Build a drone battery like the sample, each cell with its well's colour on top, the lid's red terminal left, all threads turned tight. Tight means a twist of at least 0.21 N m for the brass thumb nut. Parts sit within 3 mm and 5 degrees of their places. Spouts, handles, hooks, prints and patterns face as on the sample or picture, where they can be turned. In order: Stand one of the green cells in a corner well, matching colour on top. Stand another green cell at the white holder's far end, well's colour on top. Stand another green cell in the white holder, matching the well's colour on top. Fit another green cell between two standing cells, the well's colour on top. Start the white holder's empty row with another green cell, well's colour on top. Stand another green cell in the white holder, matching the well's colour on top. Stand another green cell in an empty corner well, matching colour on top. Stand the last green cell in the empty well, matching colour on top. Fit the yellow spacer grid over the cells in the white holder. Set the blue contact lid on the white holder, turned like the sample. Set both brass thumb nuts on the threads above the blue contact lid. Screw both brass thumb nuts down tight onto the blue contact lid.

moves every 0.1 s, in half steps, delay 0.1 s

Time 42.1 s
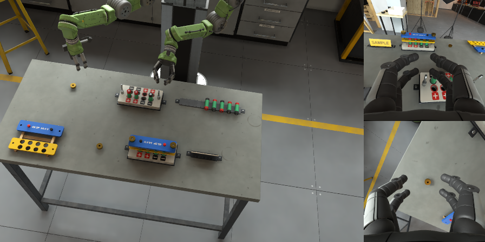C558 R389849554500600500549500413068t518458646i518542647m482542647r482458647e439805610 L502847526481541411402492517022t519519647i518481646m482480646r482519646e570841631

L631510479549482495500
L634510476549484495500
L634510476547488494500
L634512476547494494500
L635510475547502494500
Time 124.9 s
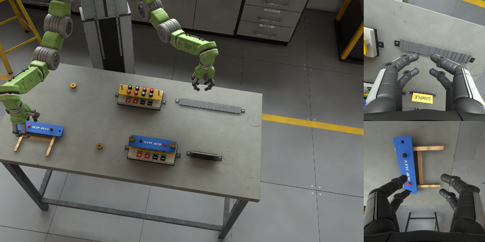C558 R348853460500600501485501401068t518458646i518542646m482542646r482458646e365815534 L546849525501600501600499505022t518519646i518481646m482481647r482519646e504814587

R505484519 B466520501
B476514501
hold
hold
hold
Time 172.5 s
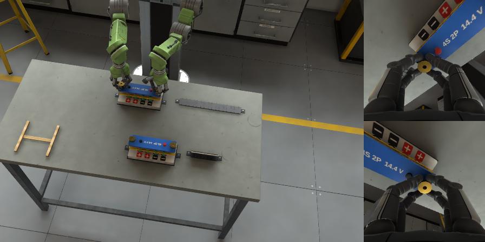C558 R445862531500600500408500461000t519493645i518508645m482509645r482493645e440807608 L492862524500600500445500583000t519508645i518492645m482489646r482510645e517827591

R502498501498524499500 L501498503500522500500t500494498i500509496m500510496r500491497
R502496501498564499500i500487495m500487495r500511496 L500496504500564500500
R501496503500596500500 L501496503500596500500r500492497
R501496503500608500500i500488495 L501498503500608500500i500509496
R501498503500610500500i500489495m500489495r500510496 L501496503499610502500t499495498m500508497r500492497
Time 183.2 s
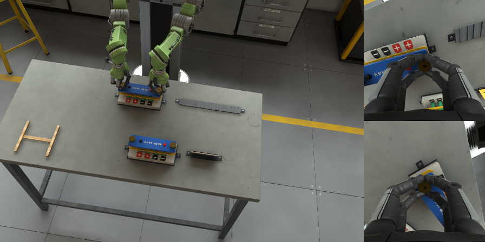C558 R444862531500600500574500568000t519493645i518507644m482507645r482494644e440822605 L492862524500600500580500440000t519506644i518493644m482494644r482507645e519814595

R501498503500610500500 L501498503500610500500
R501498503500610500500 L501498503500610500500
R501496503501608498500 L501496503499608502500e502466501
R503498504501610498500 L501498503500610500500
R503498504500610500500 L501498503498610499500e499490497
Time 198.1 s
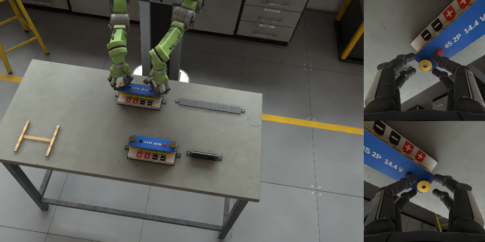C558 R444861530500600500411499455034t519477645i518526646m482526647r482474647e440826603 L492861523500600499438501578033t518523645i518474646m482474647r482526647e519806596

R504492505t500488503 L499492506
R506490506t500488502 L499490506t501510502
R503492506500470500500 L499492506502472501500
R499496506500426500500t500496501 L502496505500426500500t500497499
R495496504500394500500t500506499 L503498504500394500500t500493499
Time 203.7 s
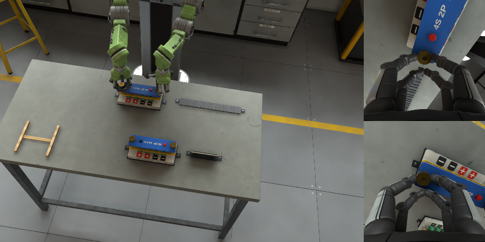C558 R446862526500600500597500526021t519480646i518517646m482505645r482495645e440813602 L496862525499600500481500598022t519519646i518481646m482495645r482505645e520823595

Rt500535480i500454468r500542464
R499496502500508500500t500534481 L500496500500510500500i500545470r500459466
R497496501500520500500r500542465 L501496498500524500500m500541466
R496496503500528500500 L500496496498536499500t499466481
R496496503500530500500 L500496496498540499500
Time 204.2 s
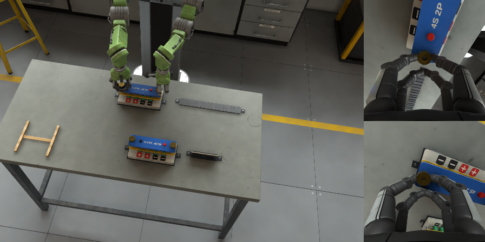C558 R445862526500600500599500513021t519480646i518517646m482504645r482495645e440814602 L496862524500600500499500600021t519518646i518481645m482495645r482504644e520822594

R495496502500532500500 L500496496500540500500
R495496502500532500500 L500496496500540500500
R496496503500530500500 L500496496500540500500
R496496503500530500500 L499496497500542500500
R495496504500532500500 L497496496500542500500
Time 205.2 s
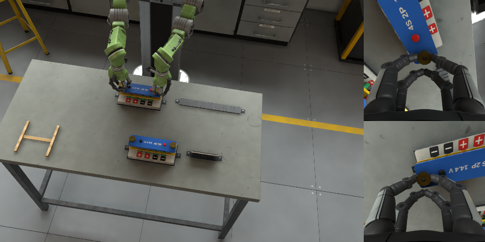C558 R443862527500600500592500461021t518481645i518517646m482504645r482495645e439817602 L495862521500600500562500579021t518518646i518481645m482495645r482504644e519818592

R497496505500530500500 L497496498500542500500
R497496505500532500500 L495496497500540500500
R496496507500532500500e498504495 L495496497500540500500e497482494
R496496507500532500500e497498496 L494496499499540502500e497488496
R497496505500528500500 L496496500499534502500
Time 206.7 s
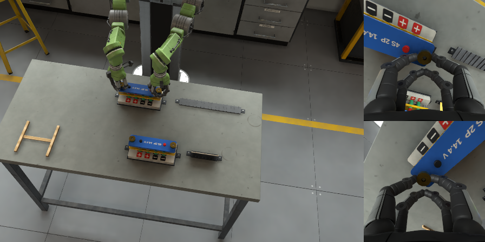C558 R441862528500600500557500418021t518481645i518517646m482504645r482495645e439820603 L492862519500600500598500518021t519519646i518481645m482495645r482504644e518814591

R500496504500512500500 L496496503500516500500
R500494504500512500500 L498496503500516500500
R498496503501512498500 L497496501500516500500
R497496505501518498500 L497496501500522500500
R497496505500526500500 L495496497500532500500
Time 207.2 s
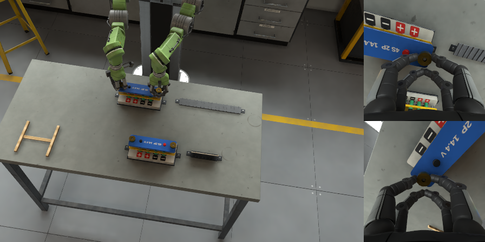C558 R441862529500600500547500412021t517481645i518518646m482504645r482495645e438820603 L492862520500600500600500501020t519518646i518482645m482495645r482504644e518813592

R497496505500532500500 L495496497500538500500
R496496507500534500500 L493496496497540501500
R496496507500534500500i499454468 L493496496497540501500
R500500500500492500500i499453468 L500500500500490500500
Ri498453467 L503500499
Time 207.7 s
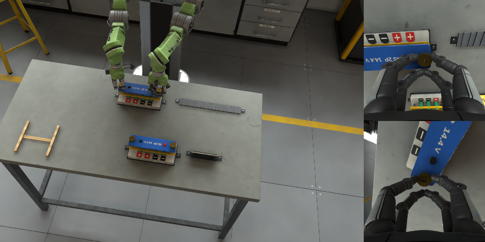C558 R441862529500600499538500407021t517481645i518518646m482504645r482495645e438822603 L491862521500600501599500487018t520517645i518483645m482495645r482504644e518812592

Ri498453467
Ri498453467
Ri498453467
Ri498453467
Rt501533482i498453467 L500500500
Ri498453467 Li501543472
Ri498453467
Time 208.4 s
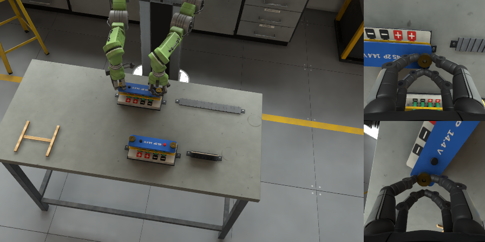C558 R441862529500600500539500408021t518481646i518518646m482505645r482495645e438821603 L491862521500600501599500488018t519518646i518483645m482495645r482505645e518813592

Ri498453467
Rt501526488i498462478m500466476r500534476 Lt499474487i501534481m500533477r500467477
Rt500509497i499485495m500487494r500513494 Lt500491497i500513496m500513494r500487494
Rt500499500i500500501m500501500r500499500 Lt500501500i500500501m500499500r500501500
Rt500499500i500501500m500502500r500498500 L500500500t500501500i500499500m500498500r500502500
Rt500499499i500501499m500503499r500497499 Lt500501499i500499499m500497499r500503499
Rt500499499i500501499m500503499r500497499 Lt500501499i500498499m500497499r500503499
Rt500495500i500505500m500507500r500493500 Lt499505500i500494500m500493500r500507500
Rt500490501i500508500m500516501r500485501 Lt499509501i500489501m500484502r500516502
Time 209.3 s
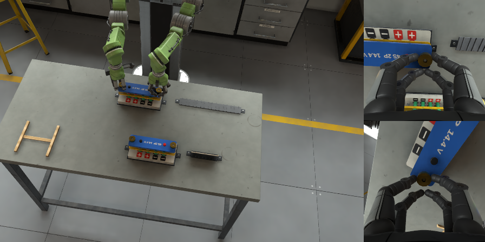C558 R441862529500600500538500408028t518478645i518521646m482509645r482491645e438822603 L491862521500600501599500488025t520522646i518480645m482491644r482509644e518813592

Rt500492501i500508500m500516501r500484501 Lt499509501i500492501m500484502r500516502
Rt500497501i500506500m500512501r500488501 Lt499504500i500496501
Rt501502500i500503500 Lt500498500
Rt501504500i500499500 Lt500496500i500498501
R499498502t500504500i500497500 Li500497501
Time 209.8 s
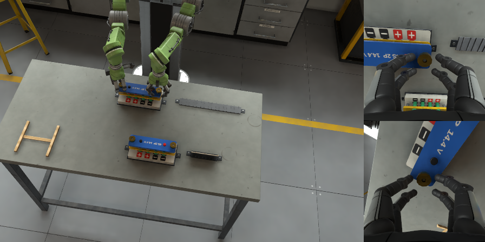C558 R441862529500600500538500408043t518471646i518529646m482525646r482474646e438822603 L491862521500600501599500488038t519528646i518474646m482475647r482525646e518813592

R499492502 L499494502
R501488503t500501500 L500488500i500497501
R501486503 L500484500i500497501
R501486503 L500486500500498500500i500500501
L503490499500486500500i500502500
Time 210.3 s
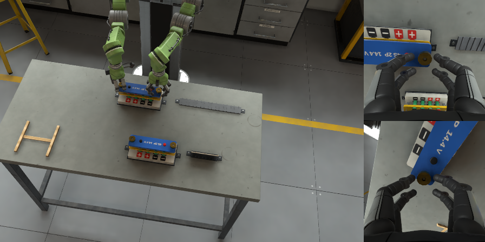C558 R441860529500600500538500408036t519474646i518526646m482526646r482474646e438820603 L491860520500600501599500488039t519526646i518471647m482474647r482526646e518812591

L504496497500472500500
R499498502 L506498497498464499500
L506498497498462499500
L506498497500462500500i500501500
L505500498500466500500
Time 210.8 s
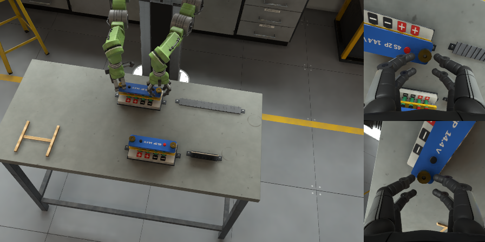C558 R440859529500600500538500408036t519474646i518526646m482526646r482474646e438820603 L492859519500600500599500514037t519526646i518473647m482474647r482526646e518813590

R501504503 L504504500500478500500
R501510503 L503510502
R499510502 L501510503
R500508500 L501508503498500499500
hold
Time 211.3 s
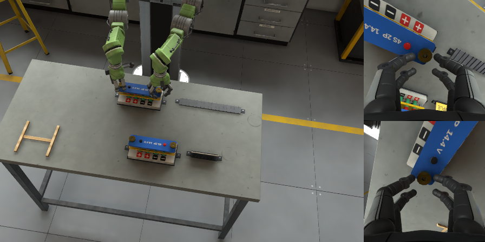C558 R440861529500600500538500408036t519474646i518526646m482526646r482474646e438821603 L493861519500600500596500527036t519526646i518474647m482474647r482526646e518815590

hold
hold
Rt500505500i500496500m500496500r500504500 Lt500496500i500506500m500505500r500495500
hold
Ri500496500m500496500r500504500 Lt500496500i500506500m500505500
Rt500499500i500496500m500496500r500504500 Lt500496500i500506500m500505500r500495500
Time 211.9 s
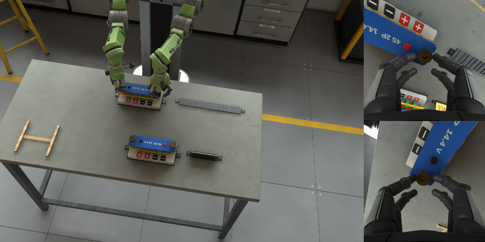C558 R440862529500600500538500408030t519478647i518523646m482523646r482477646e438821603 L493862519500600500596500528028t519523646i518478647m482478647r482522646e518815590

Rt500499500i500496500m500496500r500504500 Lt500501500i500506500m500505500r500496500
Ri500496500m500496500r500504500 Lt500501500i500501499m500505500r500495500
Ri500496500m500496500r500504500 Li500500499m500505500r500495500
Ri500501500m500496500r500504500 Lm500505500r500495500
Ri500501500m500496500r500504500 Lm500505500r500495500
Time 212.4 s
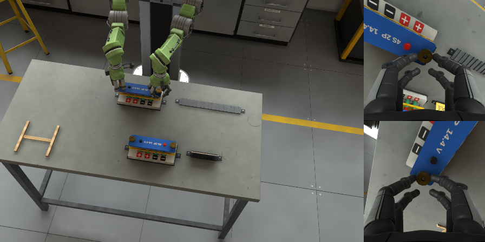C558 R440862529500600500538500408027t519477647i518519647m482517646r482483646e438821603 L493862519500600500596500528027t519523647i518480647m482485647r482515646e518815590

Rm500496500r500504500 Lm500505500r500495500
Rm500496500r500504500 Lm500505500r500495500
Rm500496500r500504500 Lm500505500r500495500
Rm500496500r500505500 Lm500505500r500495500
Rm500495500r500505500 Lm500505500r500495500
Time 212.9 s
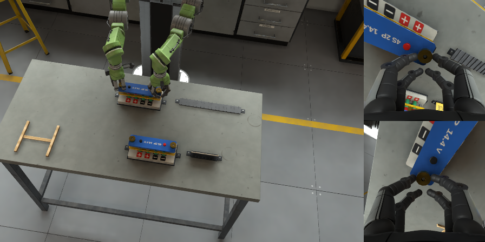C558 R440862529500600500538500408028t519477647i518520647m482511646r482489646e438821603 L493862519500600500596500528027t519523647i518480647m482493647r482508647e518815590

Rm500495500r500505500 Lt500486496i500520493m500518491r500483491
Rm500495500r500505500 Lt500473488i500537480m500534476r500467476
Rt500506498i500491497m500492496r500508496 Lt500465480i500547467m500543461r500457462
Rt500521492i500471487m500474484r500526484 Li500546468m500542463r500458464
Rt500532484i500457474m500460469r500540469 Lt499466481i500547468m500543463r500458464
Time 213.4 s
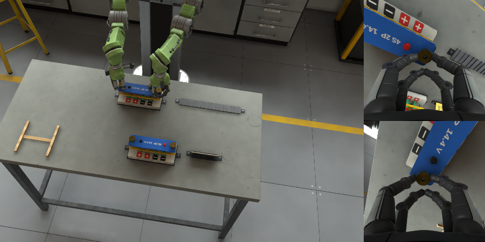C558 R440862529500600500538500408022t519479646i518517646m482505645r482495645e438821603 L493862519500600500596500528021t519519645i518482646m482496645r482505645e518815591

Rt500535481i500454469m500457464r500543464
R500498504500506500500 L498496503500510500500
R501498507501518498500 L496496503500524500500
R500496509501528498500 L494498503502534501500
R500496509500532500500e499496502 L493498505502540501500e497496494
R499496511500532500500e501494503 L491498511502540501500
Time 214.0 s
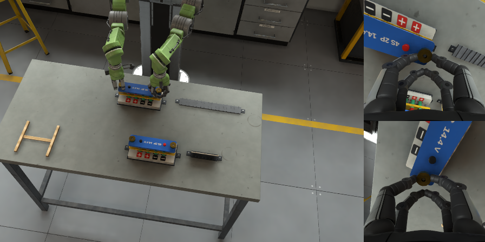C558 R440862529500600500526500403022t517480646i518517645m482505645r482496645e438822604 L492862518500600500599500512019t517518645i518483646m482496645r482505645e518814590

R500496512500534500500 L492496514500540500500
R499496511500530500500 L494498515502534501500
R500496504500488500500 L503496506500486500500
R501496503
hold
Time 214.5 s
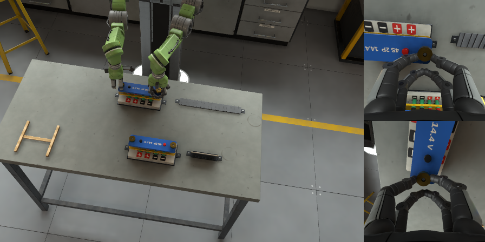C558 R440862530500600501519501402021t517480646i518517645m482505645r482496645e438821604 L492862517500600499600500501017t517517645i518484646m482496645r482505645e518814590

hold
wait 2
L502496505500500500500
Ri499454469
Ri499454469
Ri499454469
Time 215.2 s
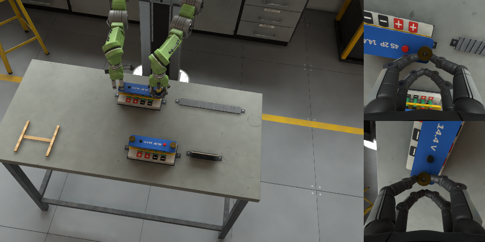C558 R440862530500600501518501402021t517481646i518518646m482505645r482496645e438821604 L492862517500600499600500501017t517517645i518484646m482496645r482505645e518814590

Rt501521491i499469485m500472482r500528482 Lt501480491i500530484m500529481r500471481
Rt500504499i500494499m500494498r500506498 Lt500496499i500506499m500506498r500494498
Rt500499500i500501500m500501500r500499500 Lt500501500i500499500m500499500r500501500
Rt500499500m500502500r500498500 Lt500501500i500499500m500498500r500502500
Rt500498499i500500499m500502499r500498499 Lt500501499i500499499m500498499r500502499
Rt500497499i500500499m500502499r500498499 Lt500502499i500499499m500498499r500503499
Rt500492500i500506499m500511500r500489500 Lt500508500i500494499m500490500r500511500
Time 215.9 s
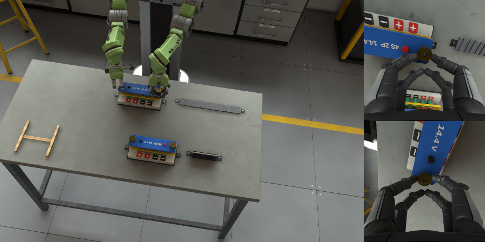C558 R440862530500600501518501402028t517478645i518522646m482508645r482492645e438821604 L492861518500600499600500501024t518520645i518480646m482492646r482508645e518814590

Rt501493501i500507500m500517501r500483501 Lt501512501i500492500m500483501r500517501
Rt501496501m500516501r500484501 Lt501508502m500484501r500515502
Rt501501501i500501501 Lt501502502i500498501r500510501
Rt500503501 Lt500497500r500504500
Ri500498500 Lt500496500
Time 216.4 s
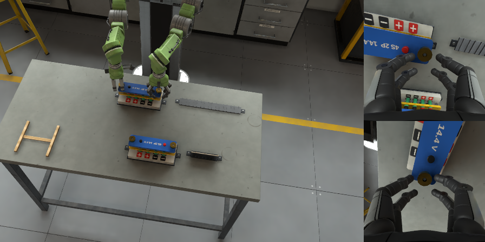C558 R440862530500600501518501402039t518473647i518527647m482526646r482475646e438821604 L492861518500600499600500501040t519529647i518473647m482475647r482525647e518814590

R501496503t500501500 Lt500497500
R501492503i500499500 L500494504
R501488503 L499488506
R499484502 L499486506
R499486502 L502488505502498501500
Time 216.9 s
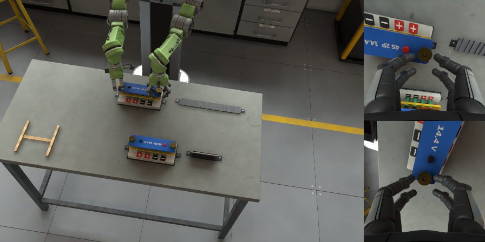C558 R440860530500600501518501402036t518474647i518526647m482526646r482474646e438820604 L491860518500600499600500501036t518526647i518474647m482474647r482526646e518813590

R501492503e501492498 L504492505502490501500
R501498503497500501500e501492503 L506496506502482501500e502500497
L504498509500478500500
L504500509500476500500
L503500511500476500500
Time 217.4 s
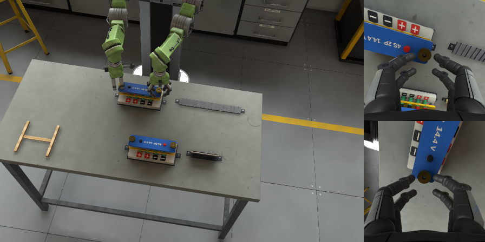C558 R440859530500600500518500402036t518474647i518526647m482526646r482474646e438819605 L492859520500600500599500516036t518526647i518474647m482474647r482526646e518814591

R501500503 L504502509502480501500
R501504503 L502506505
R501510503 L501510503
R501510503 L499510502
R501506503 L501506503
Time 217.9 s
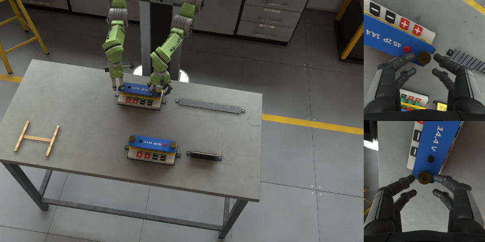C558 R440861530500600500518500402036t518474647i518526647m482526646r482474646e438820605 L493861520499600501597500524036t518526647i518474647m482474647r482526646e518816591

hold
hold
hold
Rt500505500i500496500m500497500r500503500 Lt500495500i500505500m500505500r500496500
Ri500495500m500496500r500504500
Rt500505500i500495500 Lt500495500i500505500m500505500r500496500
